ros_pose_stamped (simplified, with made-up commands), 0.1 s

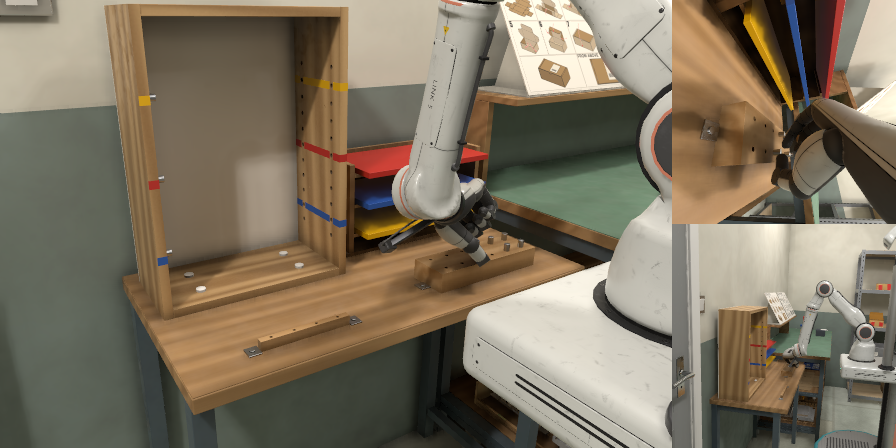R 523 -199 57, -18 -64 -75, 85 -49 22, 3, tips 25 49 155, 26 84 157, 9 62 105, -14 57 94, -31 55 85. Base. Camera -181 561 480, 80 -49 -35, -52 -85 0
pose: {position: {x: 0.5231, y: -0.1994, z: 0.0568}, orientation: {x: 0.827, y: 0.435, z: -0.243, w: 0.261}}
gripper: {position: 0.0032}
thumb: {thumb_x: 0.0248, thumb_y: 0.0486, thumb_z: 0.1552}
index: {index_x: 0.0256, index_y: 0.0845, index_z: 0.1568}
middle: {middle_x: 0.0090, middle_y: 0.0616, middle_z: 0.1054}
ring: {ring_x: -0.0140, ring_y: 0.0571, ring_z: 0.0940}
little: {little_x: -0.0305, little_y: 0.0551, little_z: 0.0850}
base: {forward: 0.0000, left: 0.0000, turn_left: 0.000}

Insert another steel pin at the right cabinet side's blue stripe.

pose: {position: {x: 0.5231, y: -0.1991, z: 0.0520}, orientation: {x: 0.827, y: 0.435, z: -0.242, w: 0.261}}
gripper: {position: 0.0035}
thumb: {thumb_x: 0.0249, thumb_y: 0.0487, thumb_z: 0.1552}
index: {index_x: 0.0257, index_y: 0.0849, index_z: 0.1570}
middle: {middle_x: 0.0089, middle_y: 0.0612, middle_z: 0.1047}
little: {little_x: -0.0303, little_y: 0.0551, little_z: 0.0851}
base: {forward: 0.0000, left: 0.0001, turn_left: 0.000}
